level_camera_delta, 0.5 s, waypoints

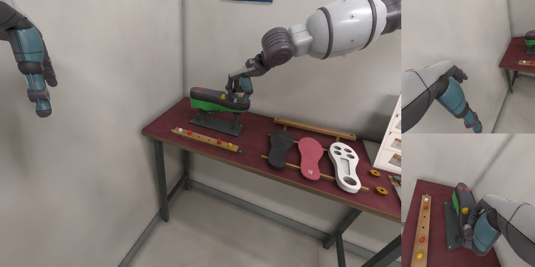R 160 338 717, 0 100 -1, -50 1 87, 2, tips 24 41 133, 28 72 135, 9 55 79. L -292 161 351, 0 100 0, 51 0 -86, 119, tips 21 13 152, 30 -130 154, 6 -130 154. Base. Camera 497, 2 58 82, 100 -4 0

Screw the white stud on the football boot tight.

R501501496501621499498t502504499i499498500m500500502 L500500500 B500500500
